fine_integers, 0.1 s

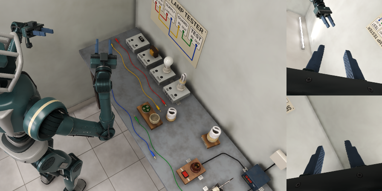R 447 -205 563, 78 60 20, -62 77 13, 45. L 409 138 454, 16 -95 26, 92 4 -40, 42. Base. Camera -177 -796 1459, 46 27 -84, 56 -83 4
44686,-20461,56250,-3612,13560,6589,4456,40861,13829,45447,6962,13068,-15367,4186,0,0,0

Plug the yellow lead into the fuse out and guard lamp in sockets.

47556,-18323,53726,-2575,12738,7293,3556,40628,13440,45109,5614,12423,-16572,3586,-1,0,0
